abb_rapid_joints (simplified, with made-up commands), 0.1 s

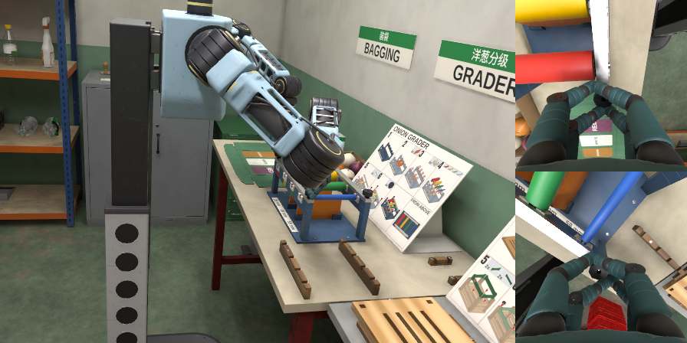R joints 47 36 -69 117 56 -99 122, 369 -94 156, 0 0 -100, 65 -76 0, 0, tips 19 -12 132, 19 -5 126, -19 14 133, -19 8 125. L joints 94 63 -120 126 -105 68 -118, 364 228 154, 0 0 -100, -100 5 0, 0, tips 21 -5 125, 19 -12 132, -19 1 127, -19 8 132. Torso joints 813. Base. Camera -47 -1169 620, 22 91 -35, 97 -20 10
T_ROB_R: MoveAbsJ [46.8,35.9,-69.0,117.5,56.1,-99.1,121.8], v10, fine, tool0;
T_ROB_R: g_MoveTo 0.0;
T_ROB_R: Set_thumb [19.3,-11.8,131.7];
T_ROB_R: Set_index [18.6,-4.6,126.4];
T_ROB_R: Set_middle [-18.6,14.3,133.1];
T_ROB_R: Set_ring [-18.6,7.9,125.1];
T_ROB_L: MoveAbsJ [94.0,63.2,-119.7,125.8,-104.7,67.7,-117.8], v10, fine, tool0;
T_ROB_L: g_MoveTo 0.0;
T_ROB_L: Set_thumb [20.5,-4.9,125.5];
T_ROB_L: Set_index [18.6,-11.5,131.9];
T_ROB_L: Set_middle [-18.6,0.9,126.8];
T_ROB_L: Set_ring [-18.6,8.3,132.3];
Set_torso [812.6];
Set_base [0.0,0.0,0.0];

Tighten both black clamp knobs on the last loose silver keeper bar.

T_ROB_R: MoveAbsJ [44.4,35.4,-67.0,117.9,54.3,-99.9,136.5], v100, fine, tool0;
T_ROB_R: Set_thumb [18.3,12.2,118.7];
T_ROB_R: Set_index [18.6,-24.6,111.4];
T_ROB_R: Set_middle [-18.6,-22.7,109.1];
T_ROB_R: Set_ring [-18.6,23.9,112.1];
T_ROB_L: MoveAbsJ [94.6,63.1,-120.7,126.4,-105.4,67.4,-133.3], v40, fine, tool0;
T_ROB_L: Set_thumb [18.2,-18.7,115.2];
T_ROB_L: Set_index [18.6,27.8,102.8];
T_ROB_L: Set_middle [-18.6,27.1,105.2];
T_ROB_L: Set_ring [-18.6,-30.9,101.2];
Set_base [-0.1,0.1,0.0];
